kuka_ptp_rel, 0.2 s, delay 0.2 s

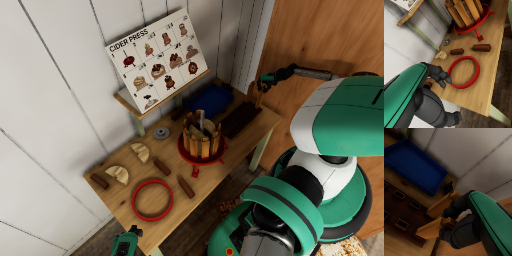R joints 13 79 -30 84 81 -33 -1, 471 -523 187, 0 0 -100, 100 0 0, 13, tips 15 31 124, 24 58 126, 6 60 125, -10 40 61, -21 39 55. L joints 72 111 -97 99 144 -50 -90, 302 499 261, 8 -8 -99, -68 72 -12, 58, tips 15 -10 124, 24 -83 125, 6 -83 125, -10 -40 66, -21 -39 60. Torso joints 343. Base. Camera 38 474 1168, 43 -42 -80, -71 -71 -1

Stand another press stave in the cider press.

R: PTP_REL {A1 0.16, A2 1.14, A3 0.50, A4 3.09, A5 1.32, A6 -0.96, A7 -1.93}
R: GRIP(0.0)
R: SET_ring({ring_x 0.1, ring_y 1.0, ring_z -0.6})
R: SET_little({little_x -0.3, little_y 1.1, little_z -1.1})
L: GRIP(57.8)
